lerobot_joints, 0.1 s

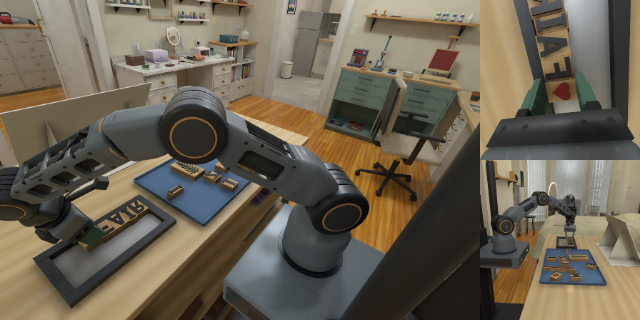R joints -41 53 67 -19 77 -42, 498 306 886, 1 -41 -91, -100 -1 -1, 49. Torso joints 473. Base. Camera 29 413 1351, 45 -71 -55, -81 -58 8
{"j1.pos": -41.3, "j2.pos": 53.1, "j3.pos": 67.2, "j4.pos": -19.0, "j5.pos": 76.6, "j6.pos": -42.2, "grip.pos": 52, "t1.pos": 472.6, "forward.pos": 0.0, "left.pos": 0.0, "turn_left.pos": 0.0}

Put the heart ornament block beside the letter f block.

{"j1.pos": -41.3, "j2.pos": 53.6, "j3.pos": 67.3, "j4.pos": -19.1, "j5.pos": 76.0, "j6.pos": -42.0, "grip.pos": 41, "t1.pos": 472.6, "forward.pos": 0.1, "left.pos": 0.0, "turn_left.pos": 0.0}
